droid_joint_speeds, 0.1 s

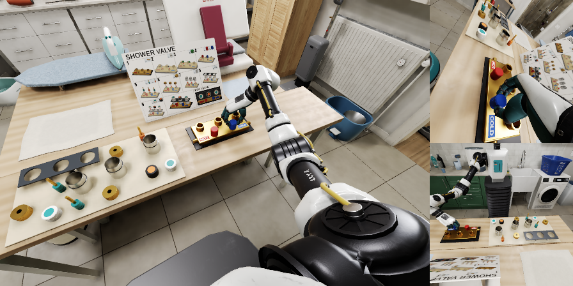R joints 41 33 66 63 -96 -68, 539 -400 62, 0 0 -100, 46 89 0, 24, tips 14 28 124, 23 67 125, 6 67 125, -10 43 56, -22 41 51. Torso joints 335. Base. Camera 82 -43 630, 54 -32 -78, -48 -88 2

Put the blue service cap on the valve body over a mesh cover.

[-0.48, 0.13, 0.70, -0.01, 0.53, 1.02, 0.90, 0.004, 0.022, -0.014, 0.000, 0.000, 0.000, 0.003, -0.015, -0.006, 0.000, 0.000, 0.000, 0.000, 0.000, 0.000, 0.000, 0.000, 0.000, 0.00]
